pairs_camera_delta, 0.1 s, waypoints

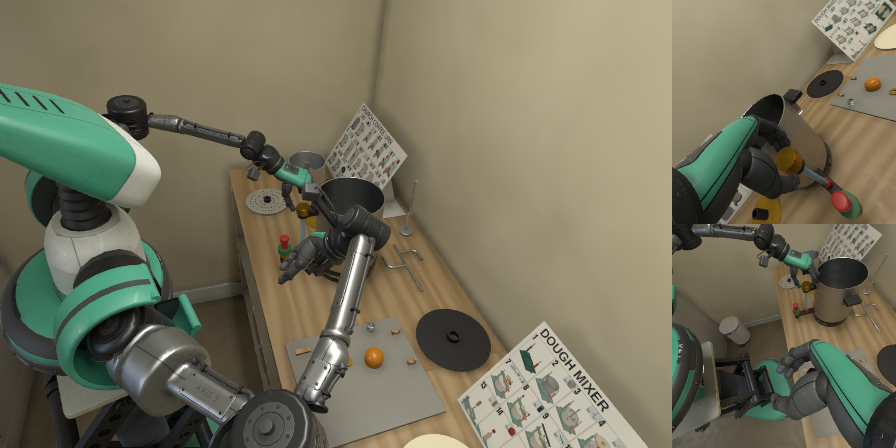R -94 93 854, -71 65 26, 8 -29 95, 29, tips 15 25 124, 24 69 125, 6 69 125, -10 40 66, -21 39 60. L -94 -48 1266, 10 77 63, -99 2 13, 41, tips 15 -19 125, 24 -75 126, 6 -74 125, -10 -41 63, -21 -38 58. Base. Camera 1034, 6 -77 -64

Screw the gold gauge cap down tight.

R: position x=+0 y=+0 z=+0 grip=+1 thumb thumb_x=+0 thumb_y=-1 thumb_z=+0 index index_x=+0 index_y=+0 index_z=+0 middle middle_x=+0 middle_y=+0 middle_z=+0 ring ring_x=+0 ring_y=+0 ring_z=+0 | L: position x=+1 y=+0 z=+1 rotation rx=+1.1 ry=-15.2 rz=-12.4 grip=+1 thumb thumb_x=+0 thumb_y=+0 thumb_z=+0 index index_x=+0 index_y=+0 index_z=+0 middle middle_x=-1 middle_y=-1 middle_z=+0 ring ring_x=+0 ring_y=+0 ring_z=+2 little little_x=+0 little_y=+0 little_z=+1 | base forward=+0 left=+0 turn_left=+0.0
